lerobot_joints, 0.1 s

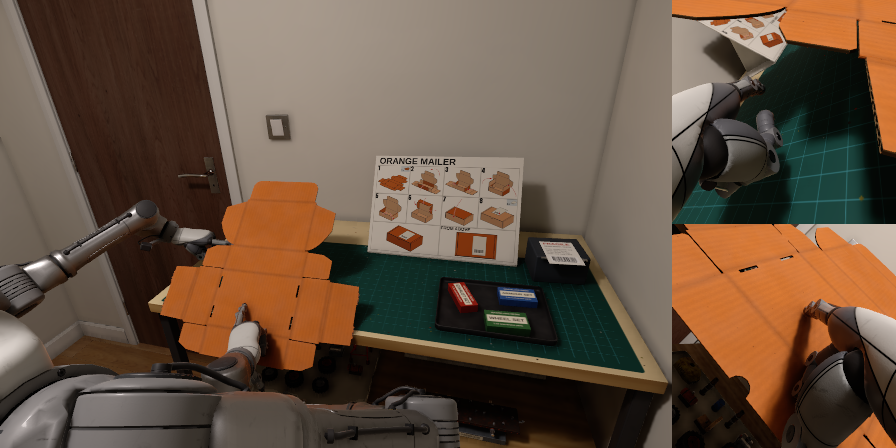R joints 41 38 -86 119 -30 -75 83, 549 -19 798, 56 4 -82, 76 37 54, 104, tips 6 -32 122, 29 156 103, 6 39 103, -11 34 97. L joints 50 42 -29 73 93 -63 -44, 776 226 867, 13 -26 -96, -43 85 -29, 0, tips 29 -91 94, 29 -155 105, 5 -43 69, -11 -40 64. Torso joints 663. Base. Camera -42 -444 1419, 86 30 -41, 29 -95 -7
{"right_j1.pos": 41.4, "right_j2.pos": 37.6, "right_j3.pos": -86.1, "right_j4.pos": 118.7, "right_j5.pos": -29.7, "right_j6.pos": -74.9, "right_j7.pos": 83.0, "right_grip.pos": 100, "right_thumb_x.pos": 6.2, "right_thumb_y.pos": -31.6, "right_thumb_z.pos": 122.3, "right_index_x.pos": 29.3, "right_index_y.pos": 155.7, "right_index_z.pos": 103.3, "right_middle_x.pos": 5.6, "right_middle_y.pos": 38.6, "right_middle_z.pos": 103.2, "right_ring_x.pos": -10.6, "right_ring_y.pos": 33.9, "right_ring_z.pos": 96.8, "left_j1.pos": 50.4, "left_j2.pos": 42.1, "left_j3.pos": -29.2, "left_j4.pos": 72.7, "left_j5.pos": 93.1, "left_j6.pos": -62.5, "left_j7.pos": -44.2, "left_grip.pos": 0, "left_thumb_x.pos": 28.9, "left_thumb_y.pos": -90.8, "left_thumb_z.pos": 94.0, "left_index_x.pos": 28.7, "left_index_y.pos": -154.7, "left_index_z.pos": 104.8, "left_middle_x.pos": 5.3, "left_middle_y.pos": -43.0, "left_middle_z.pos": 69.2, "left_ring_x.pos": -11.0, "left_ring_y.pos": -40.3, "left_ring_z.pos": 63.8, "t1.pos": 663.2, "forward.pos": 0.0, "left.pos": 0.0, "turn_left.pos": 0.0}

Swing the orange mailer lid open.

{"right_j1.pos": 41.8, "right_j2.pos": 37.6, "right_j3.pos": -85.7, "right_j4.pos": 119.0, "right_j5.pos": -27.1, "right_j6.pos": -75.2, "right_j7.pos": 82.4, "right_grip.pos": 100, "right_thumb_x.pos": 6.3, "right_thumb_y.pos": -31.6, "right_thumb_z.pos": 122.3, "right_index_x.pos": 28.0, "right_index_y.pos": 145.5, "right_index_z.pos": 113.5, "right_middle_x.pos": 6.5, "right_middle_y.pos": 42.6, "right_middle_z.pos": 101.8, "right_ring_x.pos": -10.5, "right_ring_y.pos": 33.6, "right_ring_z.pos": 97.2, "left_j1.pos": 53.4, "left_j2.pos": 36.7, "left_j3.pos": -28.4, "left_j4.pos": 63.8, "left_j5.pos": 96.8, "left_j6.pos": -65.3, "left_j7.pos": -54.6, "left_grip.pos": 0, "left_thumb_x.pos": 28.8, "left_thumb_y.pos": -90.8, "left_thumb_z.pos": 94.1, "left_index_x.pos": 28.8, "left_index_y.pos": -155.5, "left_index_z.pos": 103.9, "left_middle_x.pos": 5.5, "left_middle_y.pos": -42.8, "left_middle_z.pos": 68.9, "left_ring_x.pos": -10.9, "left_ring_y.pos": -39.9, "left_ring_z.pos": 64.2, "t1.pos": 663.0, "forward.pos": 0.2, "left.pos": 0.0, "turn_left.pos": 0.0}
